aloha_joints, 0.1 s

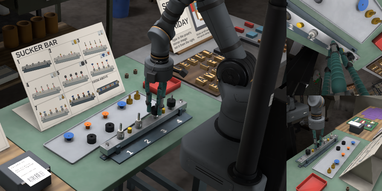R joints 48 -58 26 131 -6 27 -76, 440 -69 85, 0 0 -100, 98 -21 0, 32. Torso joints 822. Camera -468 1065 1046, 55 -64 -53, -74 -67 5
[0.840, -1.005, 0.454, 2.291, -0.105, 0.463, -1.326, 0.25, 0.822]

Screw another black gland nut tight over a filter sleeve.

[0.797, -0.954, 0.450, 2.309, -0.122, 0.451, -0.834, 0.18, 0.822]
